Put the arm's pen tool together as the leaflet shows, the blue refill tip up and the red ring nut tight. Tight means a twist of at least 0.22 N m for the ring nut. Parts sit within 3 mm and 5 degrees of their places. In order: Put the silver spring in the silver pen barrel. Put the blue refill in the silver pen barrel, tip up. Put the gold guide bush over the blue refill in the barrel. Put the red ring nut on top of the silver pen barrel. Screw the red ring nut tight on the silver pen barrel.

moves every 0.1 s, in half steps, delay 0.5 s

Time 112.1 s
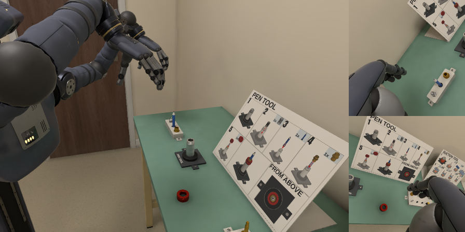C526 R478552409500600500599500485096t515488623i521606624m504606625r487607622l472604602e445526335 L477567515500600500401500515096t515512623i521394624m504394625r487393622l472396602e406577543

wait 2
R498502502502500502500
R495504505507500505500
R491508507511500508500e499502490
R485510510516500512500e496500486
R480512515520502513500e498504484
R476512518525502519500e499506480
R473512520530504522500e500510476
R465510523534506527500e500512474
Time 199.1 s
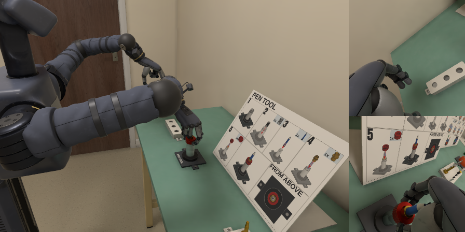C526 R518619446500600500559501419031t511523624i524570625m506569625r490542556l478542551e493554389 L478588515500600500405500470050t515486624i524421626m506421625r490460566l479461559e386554549

R500498502500552500500t517531489m498484494e481490533
R500498500500544502500e486496526
R502498502500528500500
R504498501500514500500t519530489i497482495m500487495
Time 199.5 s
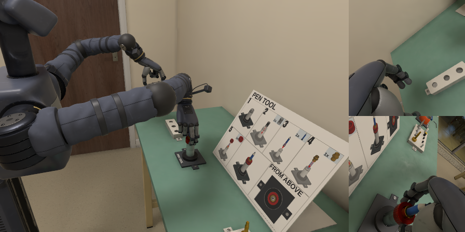C526 R518620446500600500508500400030t508524623i524569625m507570625r490543555l478542551e490559398 L478588515500600500405500470050t515486624i524421626m506421625r490460566l479461559e386554549

hold
Rt521530490m500486495
Rt517526492i496484495m500488495
Rt508511498i498493498m500495498
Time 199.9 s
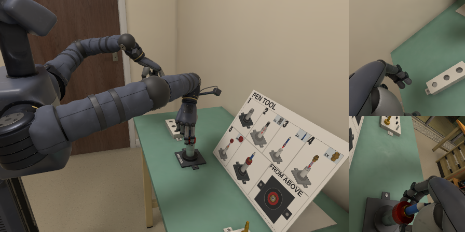C526 R518620446500600499478500403028t507526623i525570625m505569625r490543555l478542551e487558403 L477588515500600500405500470050t515486624i524421626m506421625r490460566l479461559e386554549

R506496499t500499500i500501500m500501500
R504494499t500498500i500502500m500502500
R504492499t501497500i500503500m500502500
R502484500t501497500i500504500m500503500e494484503
R500474500t505489500i499509500m500509500r500499504l501498502e490472503
R498452500t507484501i499512500m500517500l500499503e487460506
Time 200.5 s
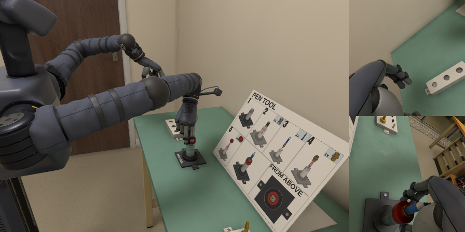C526 R518619446500600500477500403030t506525623i526571625m506570625r490543555l478542551e487558404 L478588515500600500405500470050t515486624i524421626m506421625r490460566l479461559e386554549

R498434500t506488501i498509500m500511500r500498507l501498506e477444509
R498422500500494500500t504495501m500504500r500499504l500499504e472434512
R500418500500486500500e469436509
R496420486500480502500r500500502l500500502e480436487
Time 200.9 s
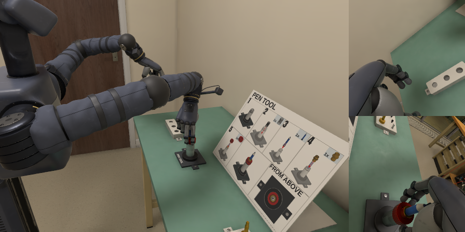C526 R518617446500600500476500403038t507521623i526575625m506574625r490543556l478542551e486555404 L478588515500600500405500470050t515486624i524421626m506421625r490460566l479461559e386554549

R491426467500478502500e493432456
R485442440500474500500r500500502e512434417
R478458420500472500500r500500502l500500501e517438394
R475468415500472500500e507440396
